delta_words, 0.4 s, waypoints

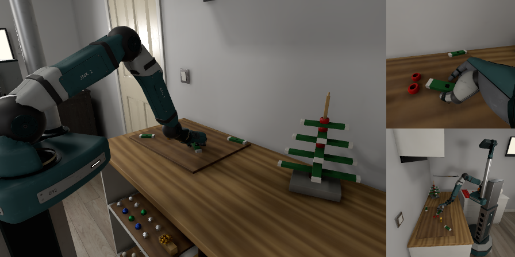R -4 473 1047, -10 74 66, 99 0 15, 24, tips 15 20 124, 15 74 126, 6 44 74. Base. Camera 1322, -1 35 94, 100 4 0

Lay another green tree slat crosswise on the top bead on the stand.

R down 2 near 1 close 24t500511500i500488500m500500499 B500500500
